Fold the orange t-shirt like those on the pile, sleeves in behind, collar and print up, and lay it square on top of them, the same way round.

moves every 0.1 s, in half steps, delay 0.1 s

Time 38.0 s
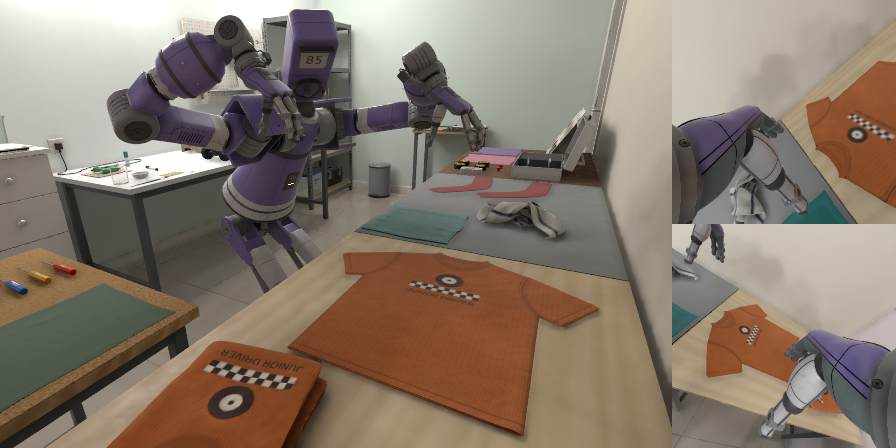C519 R468522460500600500577500436096t515488623i521606624m504606625r487607622e385512472 L569533486500600500423500564096t515512623i521394624m504394625r487393622e568519567

hold
B500499500
B500496501
B500492502
B501488504
B501485505
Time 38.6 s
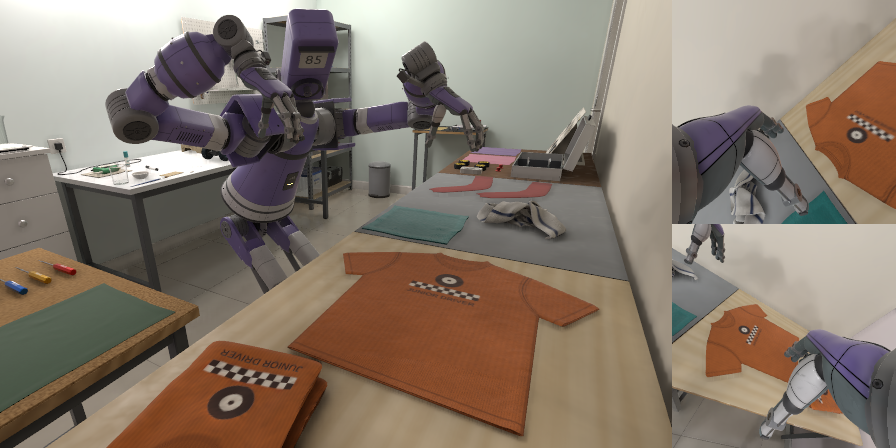C519 R467522458500600500577500436096t515488623i521606624m504606625r487607622e383512469 L568533485500600500423500564096t515512623i521394624m504394625r487393622e566519566

B501481506
B501477506
B501474507
B501471508
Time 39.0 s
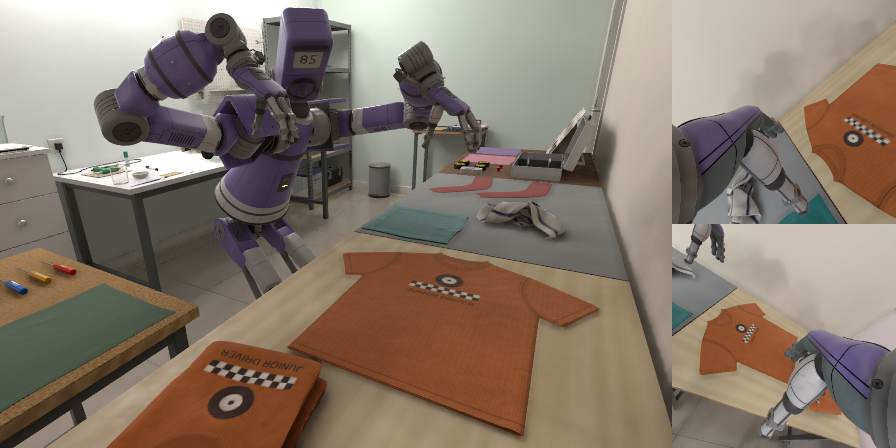C519 R465522452500600500578500438096t515488623i521606624m504606625r487607622e380512461 L564533480500600500422500562096t515512623i521394624m504394625r487393622e561519560

B501469509
B502467509
B502464510
B502462511
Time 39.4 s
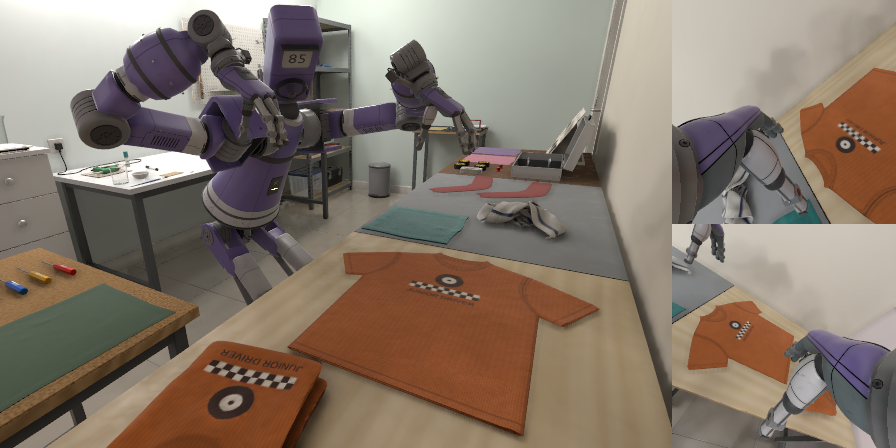C519 R460522442500600500580500440096t515488623i521606624m504606625r487607622e375512448 L559533473500600500420500560096t515512623i521394624m504394625r487393622e554519552

B502461512
B502460511
B502460511
B502460511
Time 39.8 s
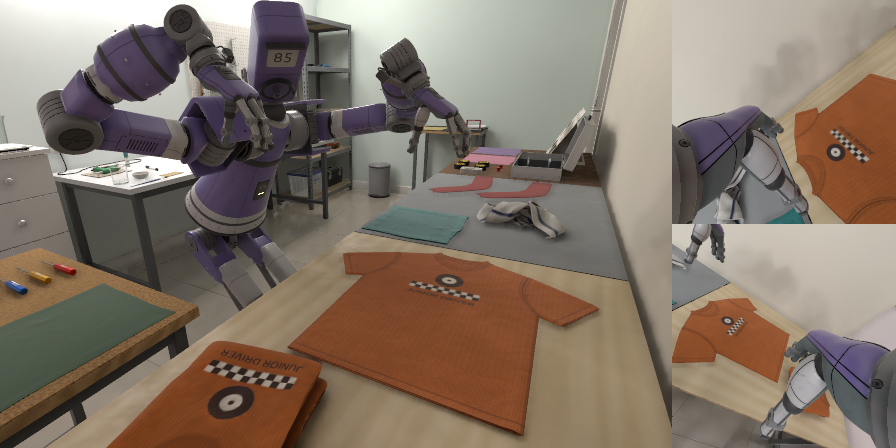C519 R454522428500600500582500442096t515488623i521606624m504606625r487607622e369512432 L553533463500600500418500558096t515512623i521394624m504394625r487393622e544519542

B502461512
B502462511
B502462511
B502464510
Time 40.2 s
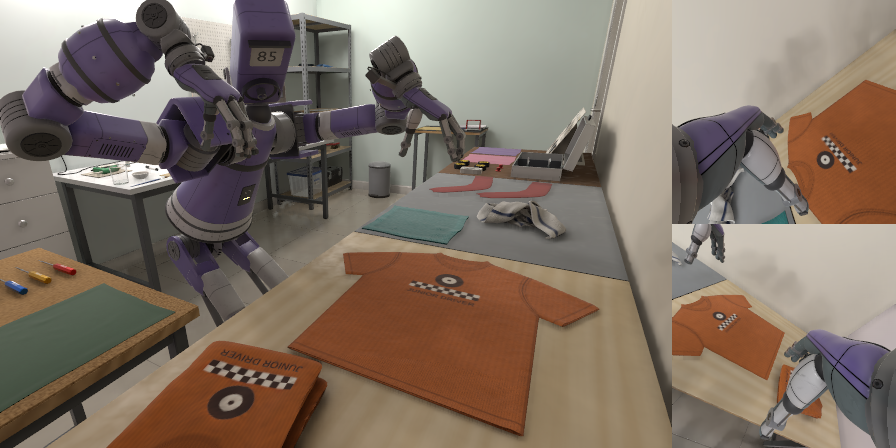C519 R450522415500600500584500445096t515488623i521606624m504606625r487607622e364512416 L547533453500600500416500555096t515512623i521394624m504394625r487393622e536519532

B501466510
B501467509
B501469509
B502473508
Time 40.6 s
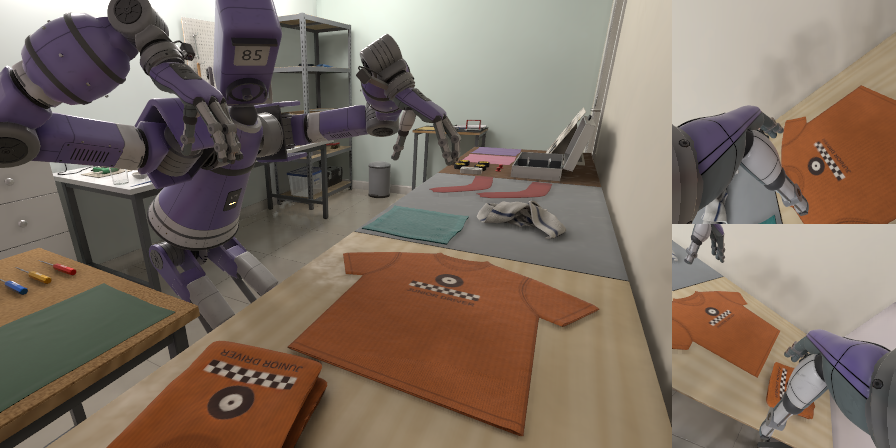C519 R445522404500600500585500448096t515488623i521606624m504606625r487607622e360512403 L541533444500600500415500552096t515512623i521394624m504394625r487393622e529519523

B501476507
B501479506
B501483505
B501487504
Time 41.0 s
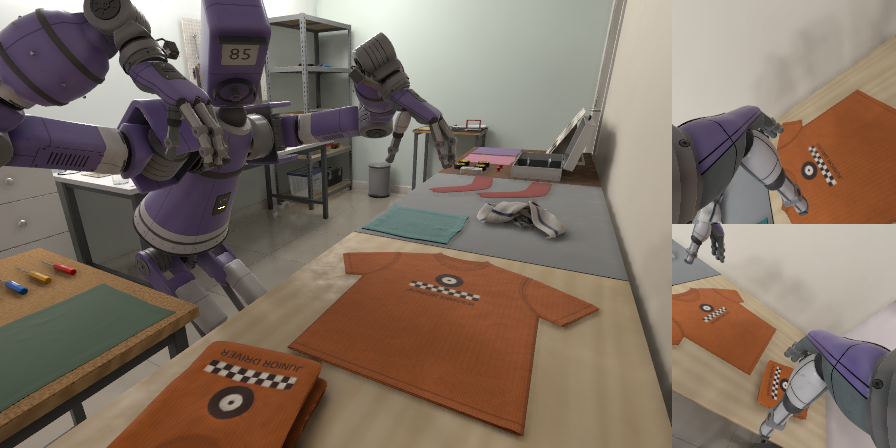C519 R443522397500600500586500449096t515488623i521606624m504606625r487607622e359512396 L539533439500600500414500551096t515512623i521394624m504394625r487393622e525519519

B500490503
B500494502
hold
hold
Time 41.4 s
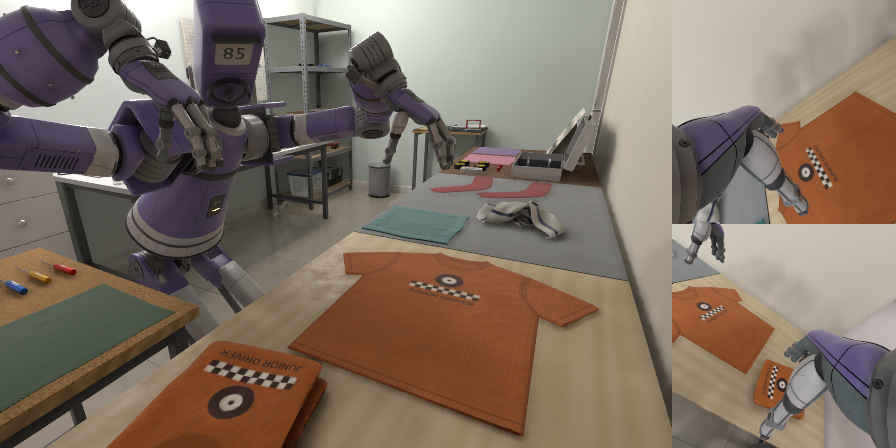C519 R442522393500600500587500450096t515488623i521606624m504606625r487607622e358512391 L537533436500600500413500550096t515512623i521394624m504394625r487393622e523519516

hold
hold
hold
R517510496t500504501i500497501m500496500r500496500 L502510505t500497501i500503501m500504500r500504500
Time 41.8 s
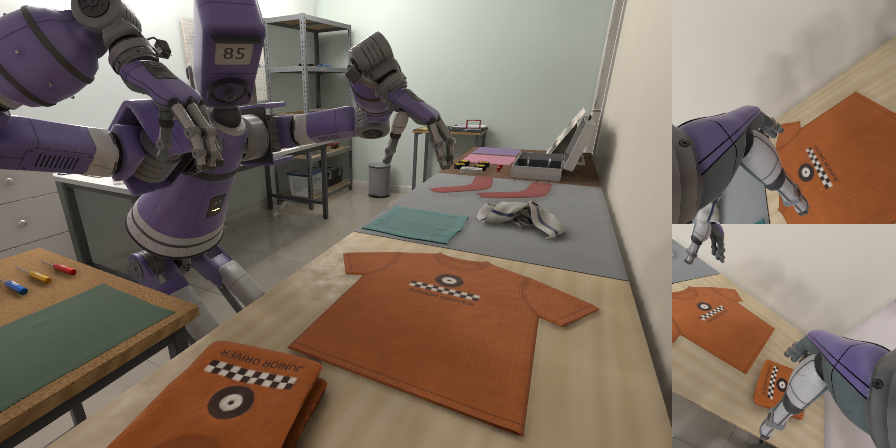C519 R442522393500600500587500450096t515488623i521606624m504606625r487607622e358512391 L537533436500600500413500550096t515512623i521394624m504394625r487393622e523519516

R533518492t500509501i500491501m500491500r500491500 L506522513t500491501i500509501m500509500r500510500
R545526490t500511501i500489501m500488500r500488500 L508532518t500488501i500511501m500512500r500512500
R550528487t500513500i500488500m500488500r500488500 L509536521t500488500i500512500m500512500r500512500
R553536486t500512500i500489500m500488500r500488500 L509538521t500489500i500511500m500512500r500512500
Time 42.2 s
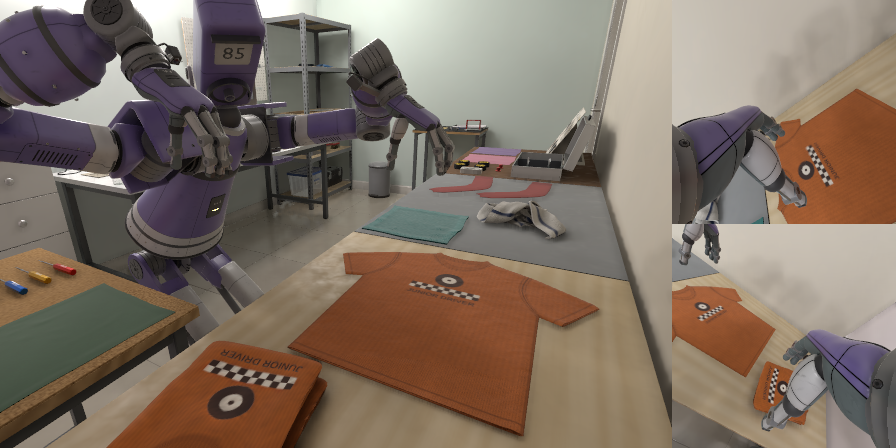C519 R449526392500600500587500450082t515498624i521595626m504595625r488596622e360505392 L538538439500600500413500550081t515501625i521405626m504405625r488405622e524523520

R558540484t500504500i500498500m500499500r500495500 L510544523t500496500i500502500m500502500r500506500
R562546484t501517500i500491500m500494500r500495500 L511546526t500483500i500509500m500505500r500505500
R562548484t500503500i500496500m500496500 L511548528t500496500i500504500m500504500
R564554484t500510500i500495500 L512552530t500490500i500506500
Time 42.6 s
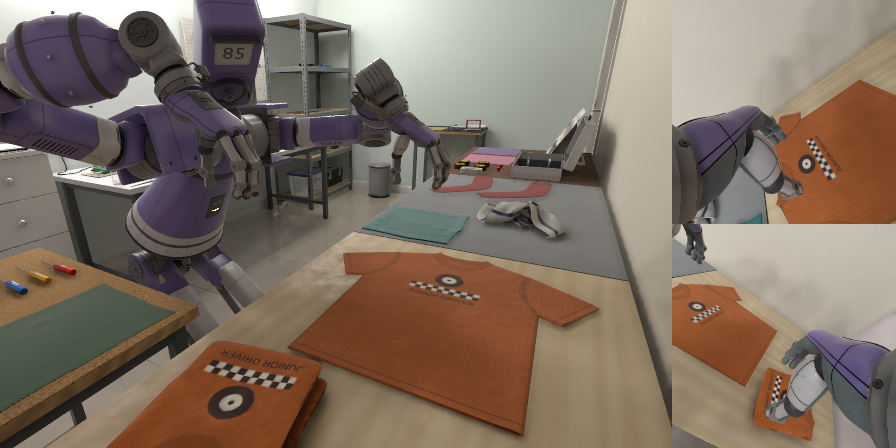C519 R461534388499600500587501450058t516513625i521585626m504587625r488586622e367496392 L540547444500600500413500550058t515487625i521415626m504413625r488414622e526529527

R564558484t499495500i500501500 L514554531t500505500i500499500
R562560484 L514554531t500504500
R560564485 L513558533
R557568486 L513558533
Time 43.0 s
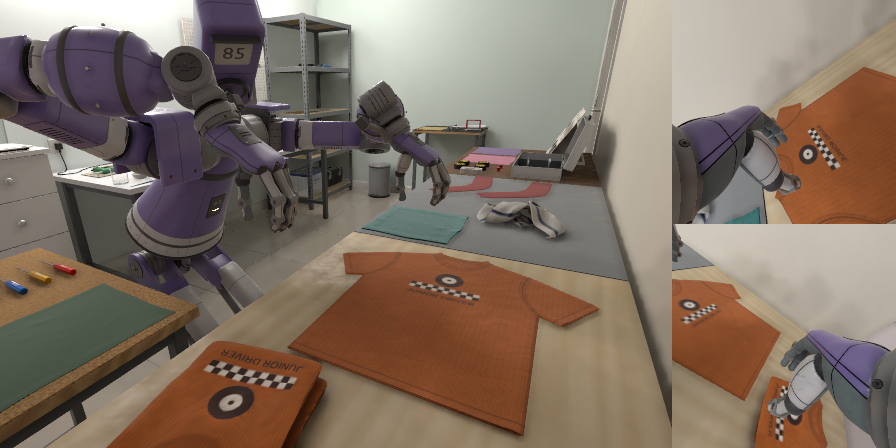C519 R473545386499600500587501450058t515512625i521584626m504585625r488585622e377491391 L542557450500600500413500550058t515489625i521416626m504416625r488415622e527534533

R555568487 L513556533
R552570488 L514554531
R546570488 L514554531
R541570488 L512554530
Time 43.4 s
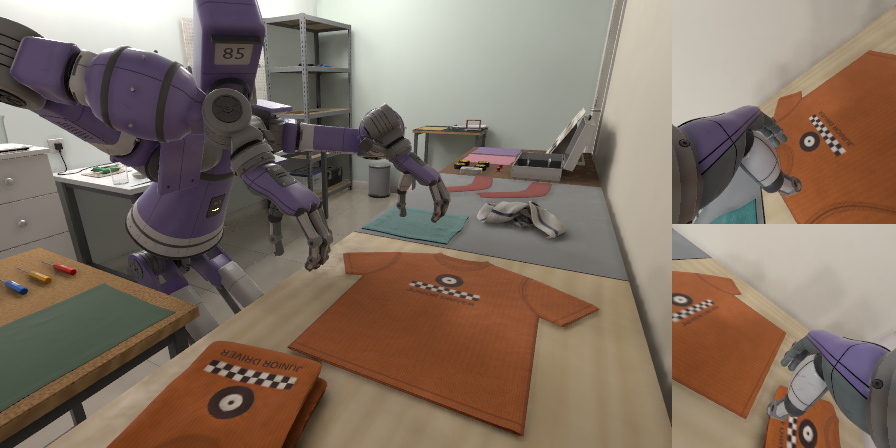C519 R486561383499600500587501450060t515510625i521584626m504585625r488585622e395489388 L545570457500600500413500550060t515490625i521416626m504416625r488415622e526541544

R539570489 L512550529
R534566490 L511546526
R532566491 L509544525
R526560493 L508540523
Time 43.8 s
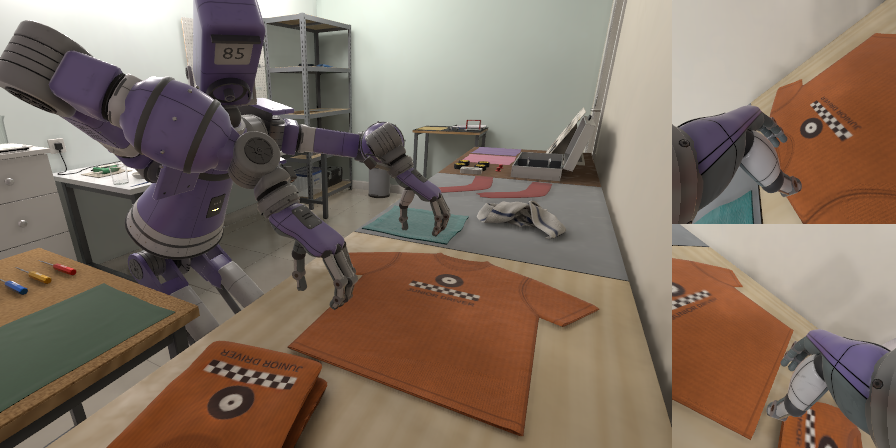C519 R494576381500600500587501450060t515510625i521584626m504585625r488585622e407493386 L548580463500600500413500550060t515490625i521416626m504416625r488415622e524546551

R521556495 L509536521
R519550497 L508532518
R514542497 L505526515
R508524497 L503516510
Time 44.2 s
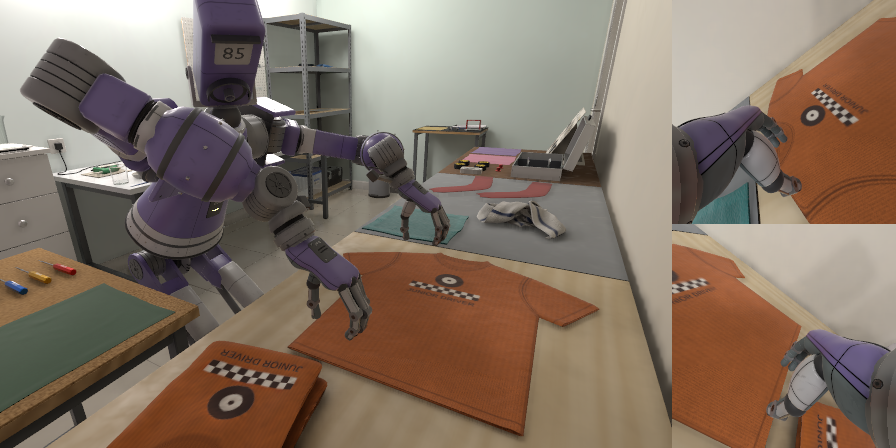C519 R498586380500600500587500450060t515510625i521584626m504585625r488585622e413497385 L549587467500600500413500550060t515490625i521416626m504416625r488415622e523548555

R503508499
hold
hold
R500500500
R500506500 L500504500
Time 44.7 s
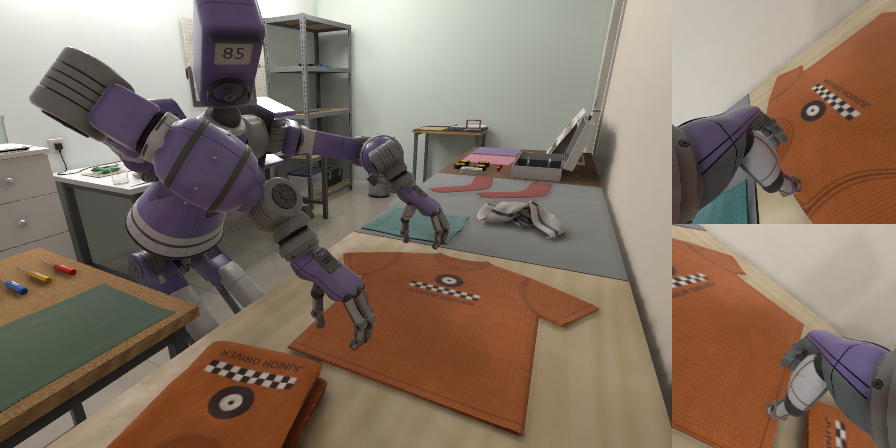C519 R499589380500600500587500450060t515510625i521584626m504585625r488585622e415499384 L550589468500600500413500550060t515490625i521416626m504416625r488415622e522549556

R498510499 L500510500
R499512497 L500514500
R499510497 L500512500
R500512500 L500512500
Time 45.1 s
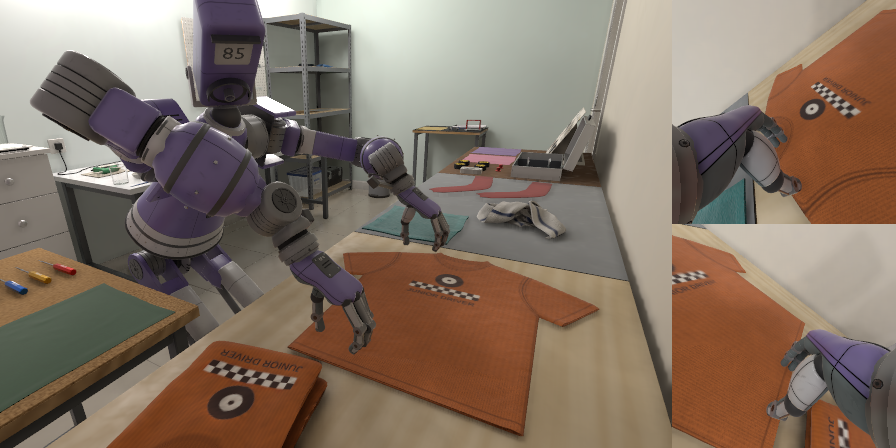C519 R499591380500600500587500450060t515510625i521584626m504585625r488585622e415500384 L550591468500600500413500550060t515490625i521416626m504416625r488415622e522549556

R500512500 L500512500
R498512499 L500512500
R498510499 L498512499
R498512499 L498512499
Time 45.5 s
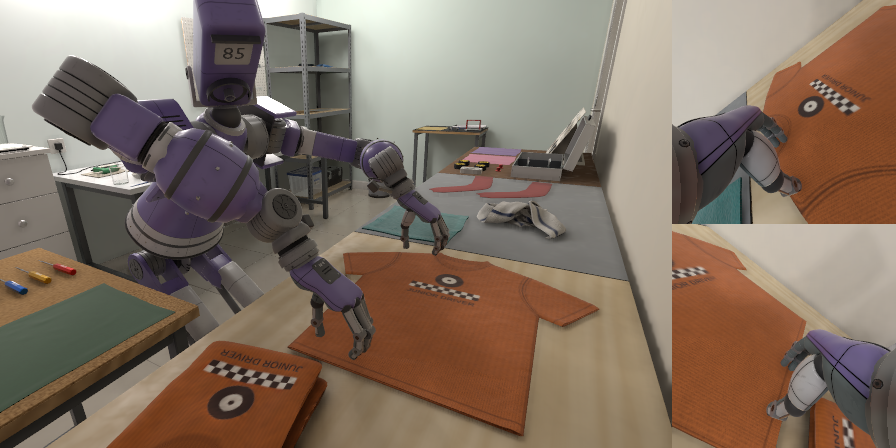C519 R498593380500600500587500450060t515510625i521584626m504585625r488585622e416502383 L550593468500600500413500550060t515490625i521416626m504416625r488415622e522550556

R499512497 L500512500
R500510500 L500508500
R500504500 L500504500
hold
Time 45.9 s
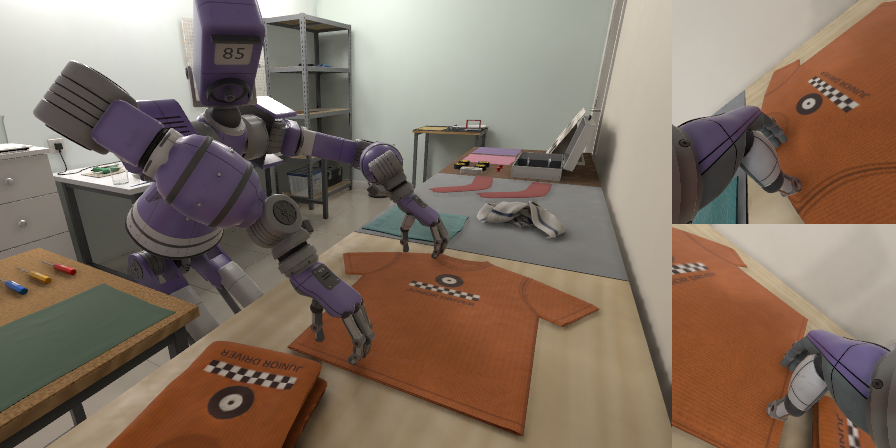C519 R498596379500600500587500450060t515510625i521584626m504585625r488585622e416503383 L550596468500600500413500550060t515490625i521416626m504416625r488415622e522551556

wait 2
R500502500 L500502500
R500504500 L500504500
R500506500 L500506500
R500508500 L500506500
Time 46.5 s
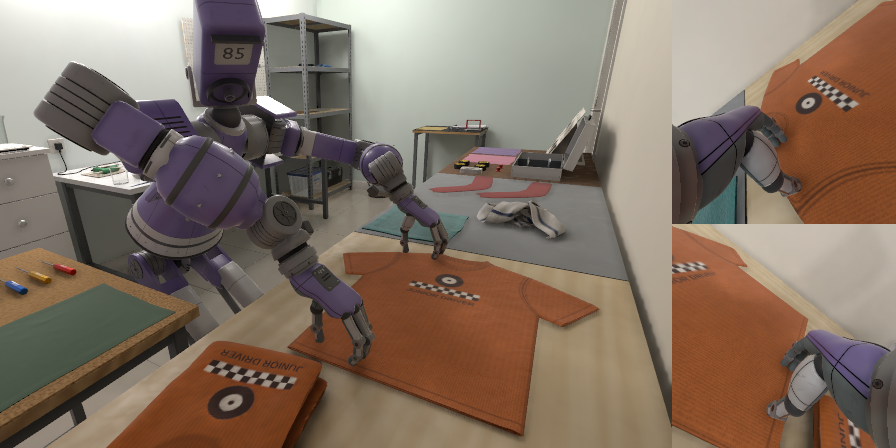C519 R498596379500600500587500450060t515510625i521584626m504585625r488585622e416504382 L550596468500600500413500550060t515490625i521416626m504416625r488415622e522552556

R500508500 L500508500
R500508500 L500508500
R500506500 L500506500
R500506500 L500506500
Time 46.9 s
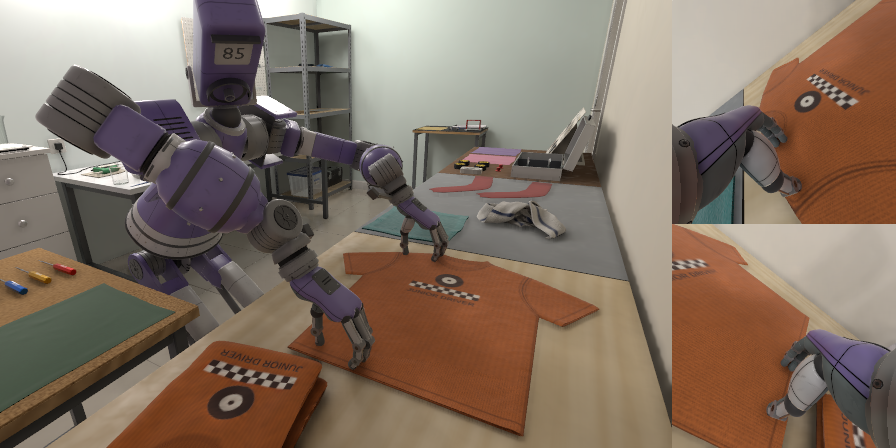C519 R498598379500600500587500450060t515510625i521584626m504585625r488585622e417505382 L550598468500600500413500550060t515490625i521416626m504416625r488415622e521552556

R500506500 L500506500
R500508500 L500508500
L500508500
Rt501500500 L500510500
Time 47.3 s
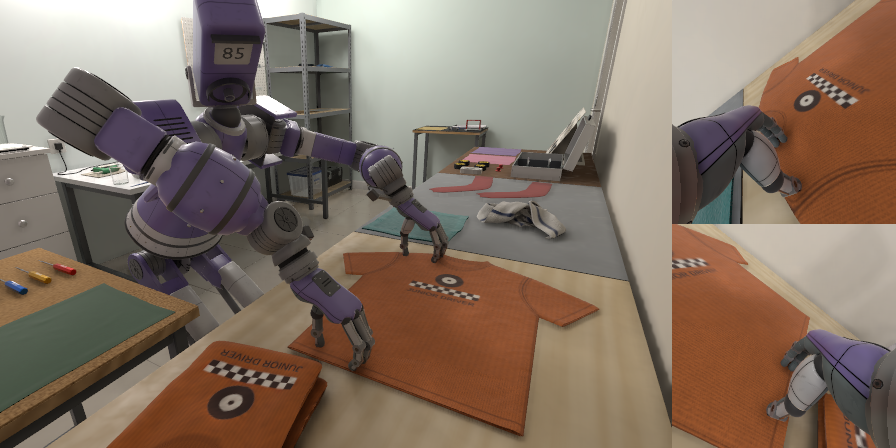C519 R498598379500600500587500450060t515509625i521584626m504584625r488585622e417505382 L550598468500600500413500550060t515491625i521416626m504416625r488415622e521553556

R500508500
hold
Ri500501499
Li500499499
Ri500500499m500499500
Rt501504499i500494500m500495500r500495500 Lt500496500i500505500m500505500r500505500
Rt501504500i500494501 L500508500
Rt500505500i500494501m500495500r500495500 Li500506500m500505500r500505500
Rt500505500i500495500m500495500r500495500 Lt500495500i500505500m500505500r500505500
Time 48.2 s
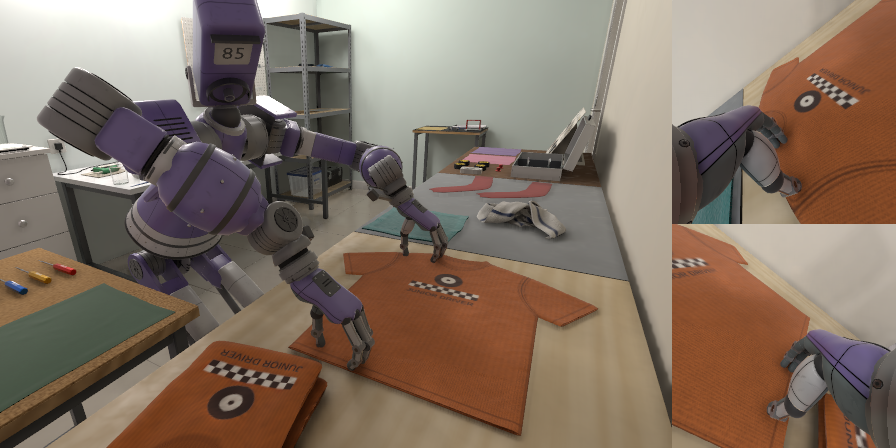C519 R498598379500600500587500450055t515511624i521580625m504581625r488581622e417505382 L550598468500600500413500550056t515490625i521419625m504419625r488419622e521553556

Rt500505500i500495500m500495500r500495500 Li500505500m500505500r500505500
Rt500505500i500495500m500495500r500495500 Lt500495500i500505500m500505500r500505500
Rt500505500i500495500m500496500r500495500 Lt500495500i500505500m500505500r500505500
Ri500495500m500496500r500495500 Lt500495500i500505500m500504500r500505500
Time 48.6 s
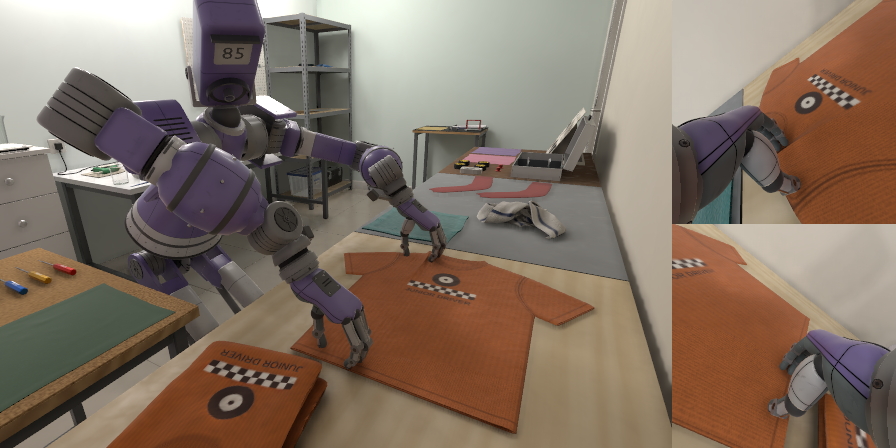C519 R498598379500600500587500450046t514514624i521575625m504575625r488575622e417505382 L550598468500600500413500550048t515488625i521425625m504425625r488426622e521553556

R498508499t501505500i500495500m500496500r500495500 Lt500495500i500504500m500504500r500505500
Rt501505500i500495500m500496500r500495500 Lt500494500i500504500m500504500r500505500
Rt500505500i500495500m500496500r500495500 Li500505500m500504500r500505500
Rt500505500i500494500m500496500r500495500 Lt501494500m500504500r500505500
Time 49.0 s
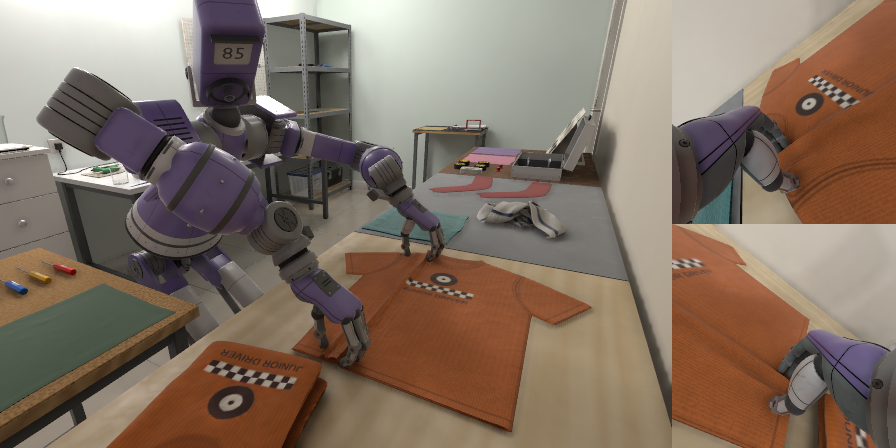C519 R498598379501600500587499450037t515518624i521570626m504570625r488568622e417505382 L550598468500600500413500550040t514485625i521430625m504430625r488432622e521553556

Rt500505500i500494500m500496500r500495500 Lt501493500i500505500m500504500r500505500
Rt500505500i500494500m500496500r500495500 Li500505500m500504500r500505500
R498508499t500506500i500494500m500496500r500495500 L500508500t500493500i500505500m500504500r500505500
Rt500506500i500494500m500496501r500494500 Lt500493499i500505500m500504500r500505500
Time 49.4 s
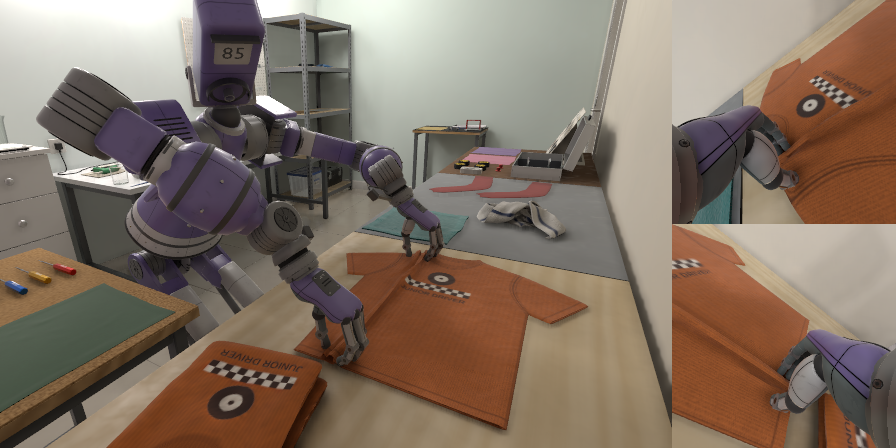C519 R498598379501600500587499450028t515522624i521564626m504565625r488562622e417505382 L550598468500600500413500550031t515480625i521435625m504435625r488438622e521552556

Rt500506500i500493500m500496501r500494500 Lt500492499i500505500m500504500r500505500
Rt500506500i500493499m500495500r500494500 Lt500493500i500505500m500504500r500505500
R498508499t500506500i500492500m500494500r500494500 L499506502t500495500i500506500m500504500r500505500
Rt500506500i500493500m500494500r500494500 L499508502t500495500i500506500m500504500r500506500
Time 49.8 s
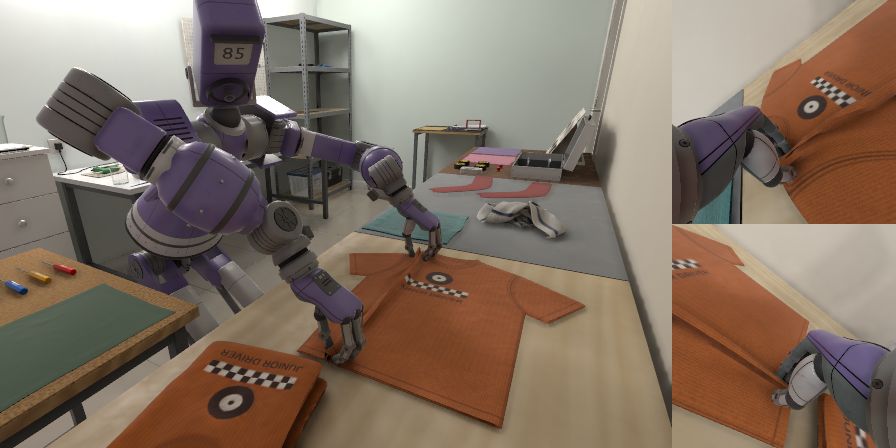C519 R498598379501600500587499450015t515528625i521557626m504559625r488554622e417505382 L550598468500600500413500550018t515473624i521440626m504440625r488445622e521553556

Rt500507500i500492499m500495500r500494500 Lt500494500i500506500m500505500r500506500
Rt500507500i500493498m500494500 Lt500494500i500507499m500505500r500506500
Rt500504499m500494499 Lt500494500i500507499m500505500
Rt500503499i500497499m500494499 Lt500493500i500506499m500505500
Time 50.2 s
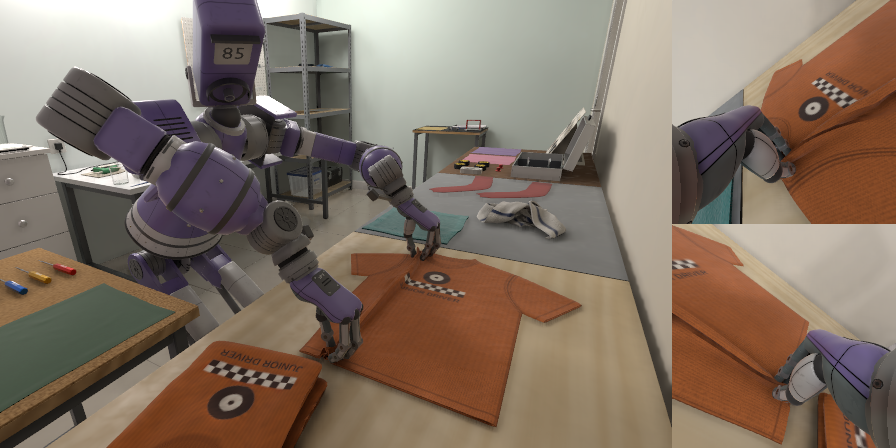C519 R498598379500600500587500450005t515532625i521550625m504554626r487548622e417505382 L550598468500600499413501550008t515468625i521446626m504445625r487451622e521553556

Rt501513497i499495498m500497498 Lt500493499i500506498m500505500
R500506500t503527491i498487495m501495497 Lt500497499m500505500
Rt505539482i497480490m501492495 Lt501486496i499507497m500503498
R501508498t505540479i497477488m501490494 Lt502472490i498515494m501506496
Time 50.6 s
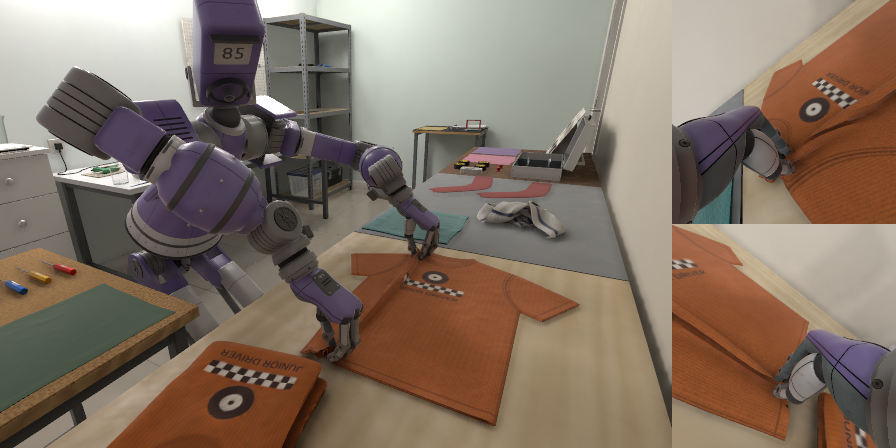C519 R498598380500600500587500450000t515535625i521550625m504550625r488547622e417505382 L550598468500600500413500550003t515468625i522450625m504450626r487453622e521552556

Rt505539480 Lt504460481i497522490m501510494
Lt505459479i496524488m501511493
Rm499489494 L500508500t505458479m500512493
hold
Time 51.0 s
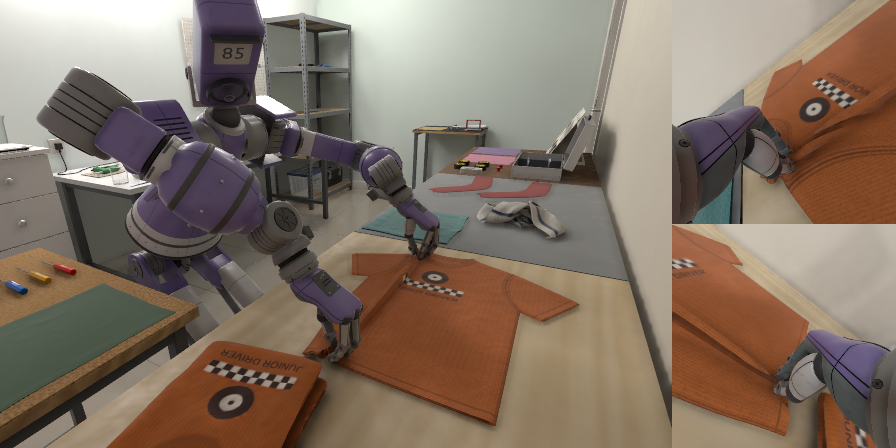C519 R498598379500600500587500450000t516536625i522549625m506551625r488547622e417505382 L550598468500600500413500550001t515466625i522450626m505449626r487453622e521552556

hold
Ri496476487m502491495
Rt505539479
Rt505539480
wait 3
L502510501
hold
L501508503
hold
R500508500
hold
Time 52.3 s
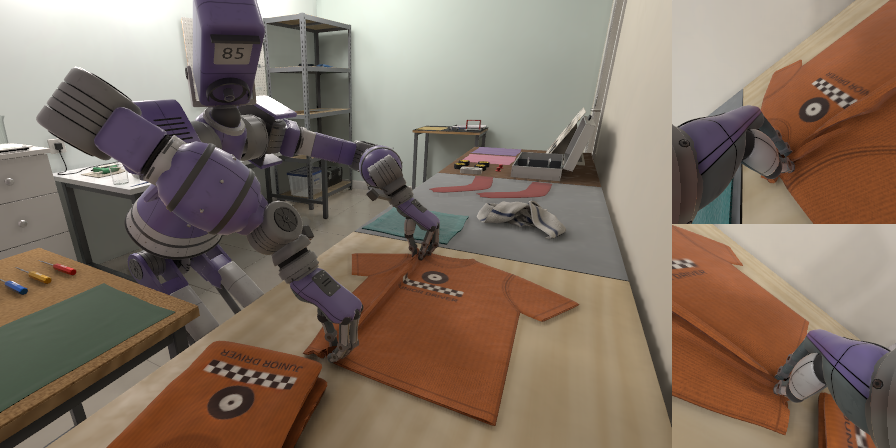C519 R498598380500600500587500450000t515537625i522550626m502548624r488547622e417505382 L549598468500600500413500550001t515465625i521449626m501449625r487453622e521553556

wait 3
L502510501
hold
hold
L502508501
hold
hold
R498492499 L501492503
R498476499 L501476503
R498456499 L499456502i497525487
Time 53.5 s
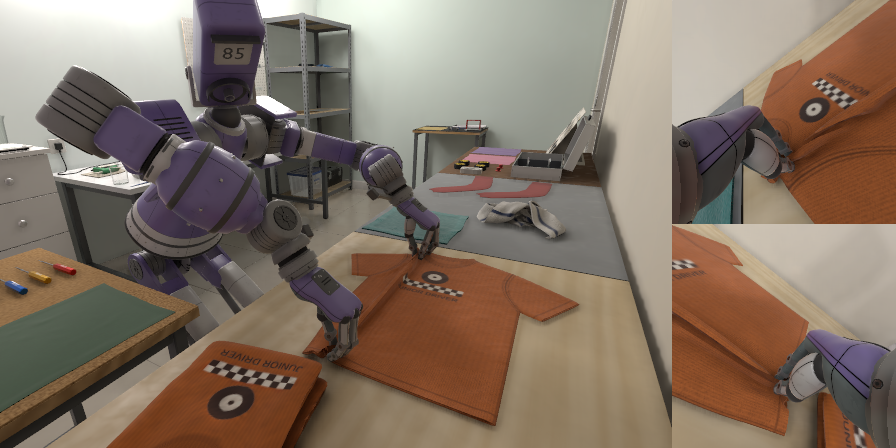C519 R498596379500600500587500450000t516537625i522550626m502548624r488547622e416504382 L550596468500600500413500550001t515465625i521449626m501449625r487453622e522552556

R497446501 L497446503
R497438501 L497440503
R497434501 L499434502
R497432501 L499430502
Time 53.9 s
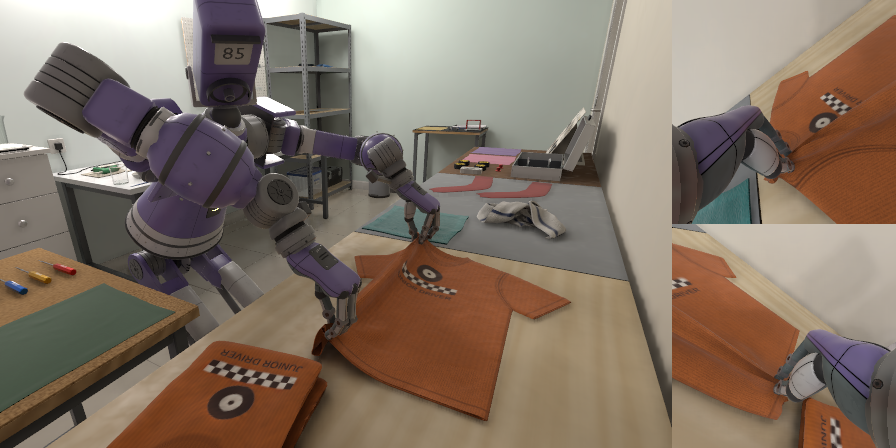C519 R498584380500600500587500450000t516537625i522550626m502548624r488547622e412496385 L549584468500600500413500550001t515465625i521449626m501449625r487453622e523547556

R496432500 L499432504
R496438500 L499438504502500501500
R497440501 L497442503
R498450499501500503500 L497448501
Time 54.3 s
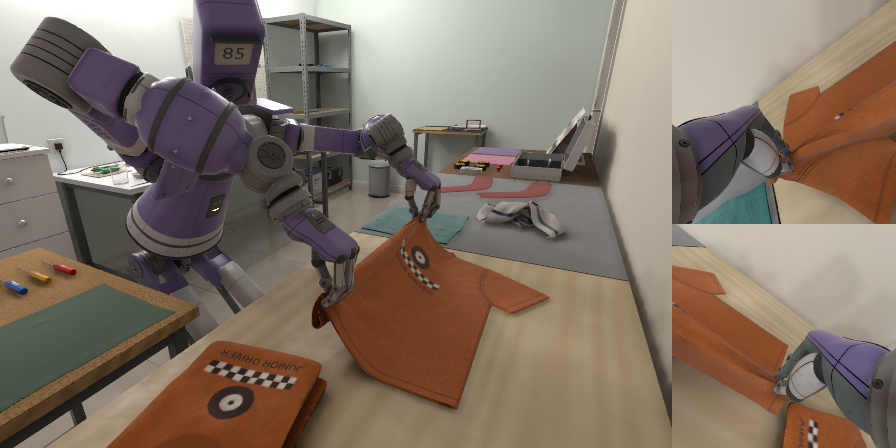C519 R497572380500600500587500450000t516537625i522550626m502548624r488547622e409490388 L549572469500600500413500550001t515465625i521449626m501449625r487453622e524542555

R498462499 L497462501
R500478500 L500478500
hold
hold
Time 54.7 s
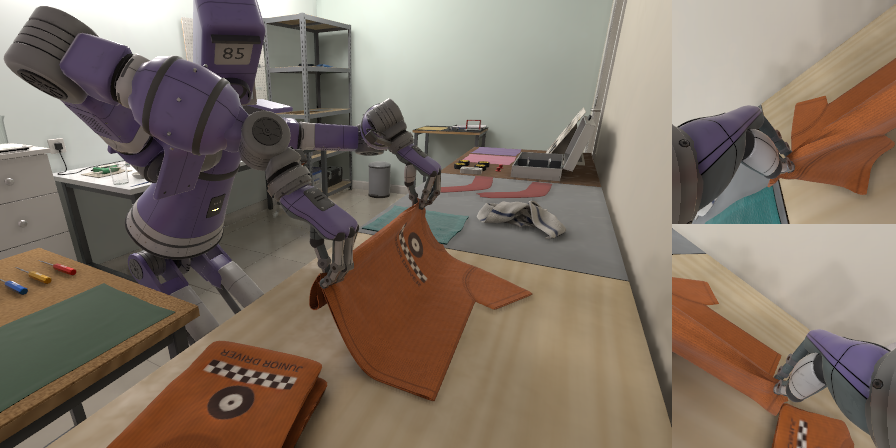C519 R497565380499600500587501450000t516537625i522550626m502548624r488547622e406487390 L548565469500600500413500550001t515465625i521449626m501449625r487453622e525538554

hold
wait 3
R497486501 L499486502
R495472502 L497472503
R491460505 L491460505
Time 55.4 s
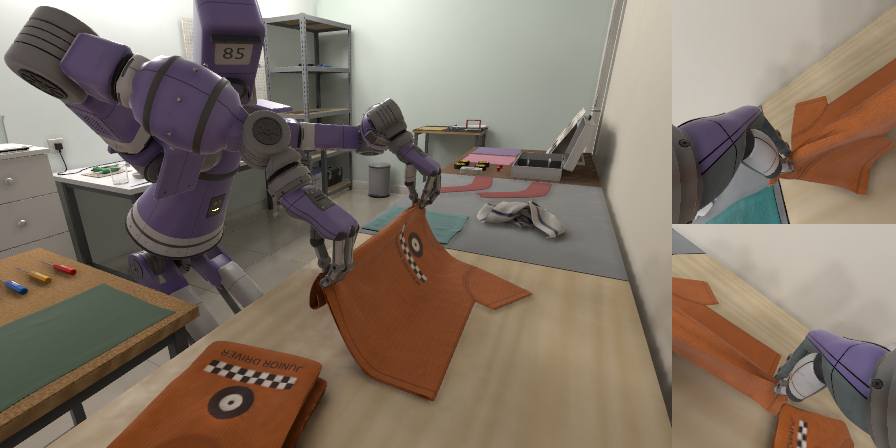C519 R497564380499600500587501450000t516537625i522550626m502548624r488547622e406486390 L548564469500600501413499550001t515465625i521449626m501449625r487453622e525538554

R490458505 L489458506
R489454506 L489452506
R486452508 L486452508
R484446509498500499500 L484448509
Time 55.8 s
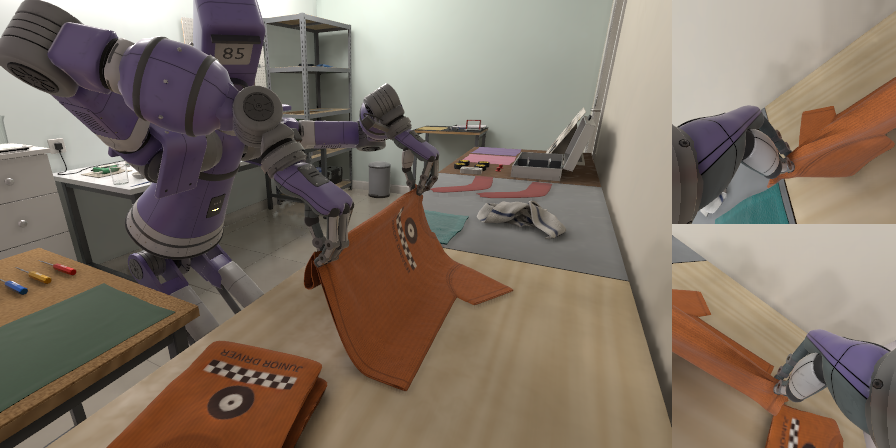C519 R494554381499600500587501450000t516537625i522550626m502548624r488547622e400483392 L546554471500600500413500550001t515465625i521449626m501449625r487453622e525533553

R483446511 L483446511
R480444514 L480442514
R477442515 L477442515
R473442515 L474444516498500499500e497462503
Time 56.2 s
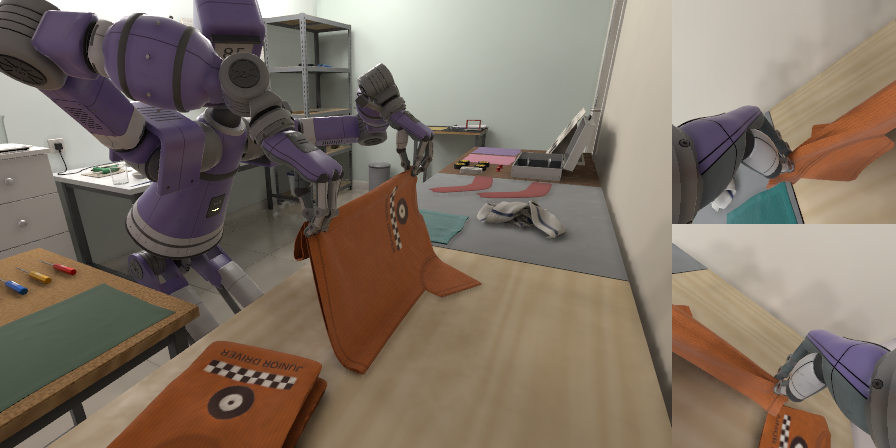C519 R490543384500600500587500450000t516537625i522550626m502548624r488547622e394481394 L542543473500600500413500550001t515465625i521449626m501449625r487453622e525527553

R473444515 L473444515e494452509
R470446516e482494508 L469444518e492448514
R469448518499500497500e463502507 L467446519501500498500e489446517
R466450521 L467450519499500497500e485446522
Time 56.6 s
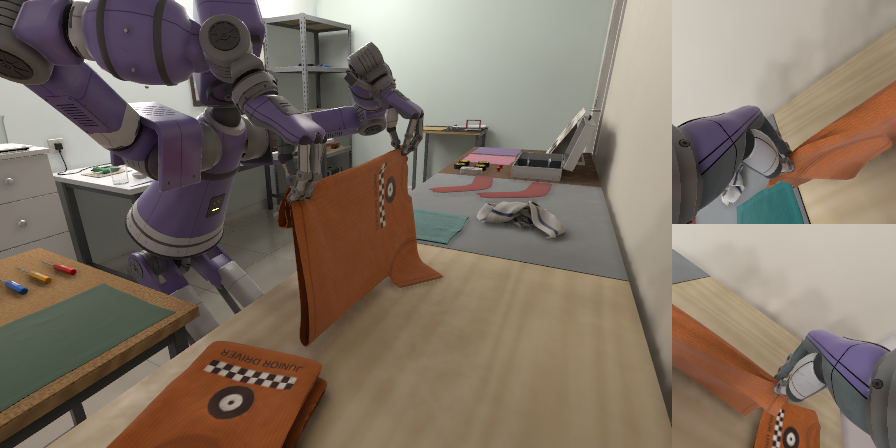C519 R485532386500600500587500450000t516537625i522550626m502548624r488547622e389480395 L537532476500600499413501550001t515465625i521449626m501449625r487453622e524520555

R462450521498500495500 L463450522497500497500e483450521
R461452523 L461452523497500497500e486464518
R461456523499500497500 L461458523499500497500
R460460525499500497500 L458460524499500497500
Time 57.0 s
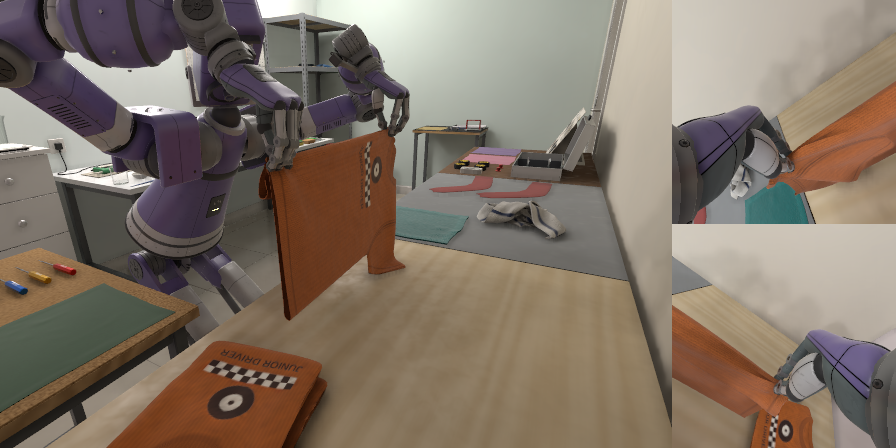C519 R477521391503600498587496450000t516537625i522550626m502548624r488547622e378481398 L528521481503600498413504550001t515465625i521449626m501449625r487453622e521509559

R459462523497500497500 L458462524499500497500
R459468523 L460466525499500497500
R461470523499500497500 L463470524499500497500
R463474522 L466474521499500497500
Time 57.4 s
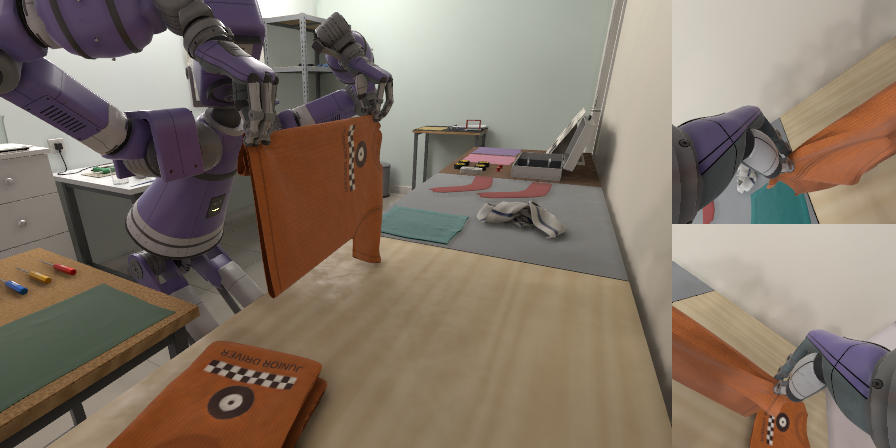C519 R468513396506600496586493450000t516537625i522550626m502548624r488547622e370484399 L520513486506600497414507550001t515465625i521449626m501449625r487453622e519504561

R466476521498500499500 L467476519499500497500
R469480518498500499500 L467478517
R474484516 L473484515
R484490509 L483490511500500500500
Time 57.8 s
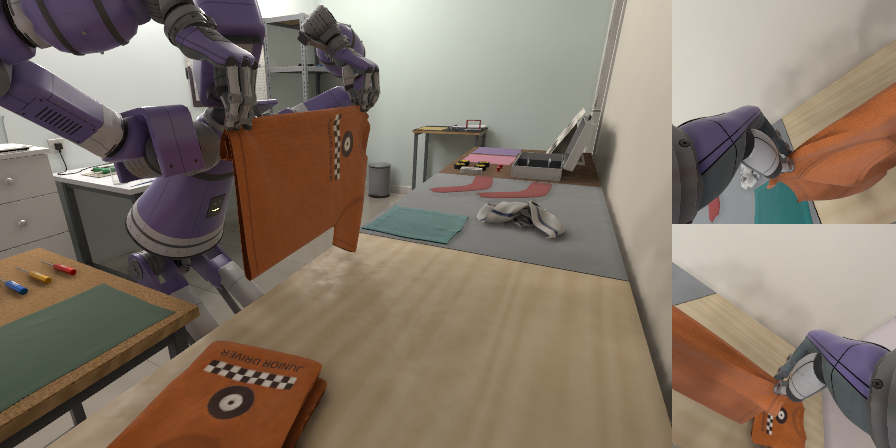C519 R461509400507600495586491450000t516537625i522550626m502548624r488547622e365486400 L513509490507600496414508550001t515465625i521449626m501449625r487453622e517501562

R495496502500500500500
hold
hold
hold
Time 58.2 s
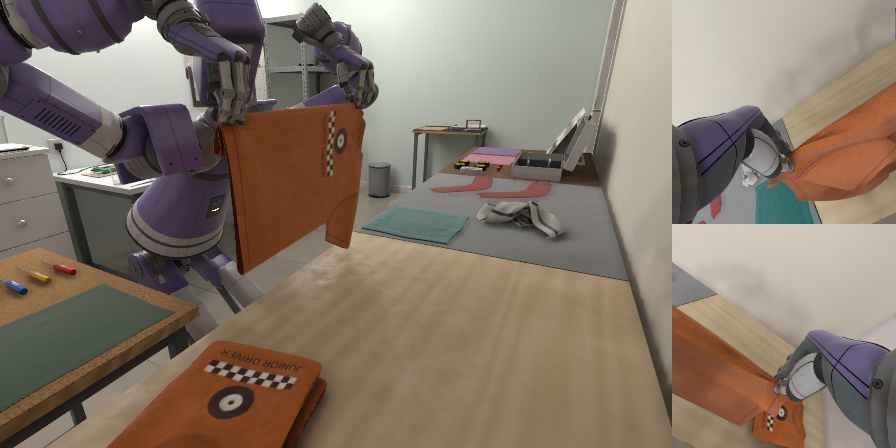C519 R460508401507600495586491450000t516537625i522550626m502548624r488547622e365486400 L511508491507600496414509550001t515465625i521449626m501449625r487453622e517501562

hold
hold
hold
hold
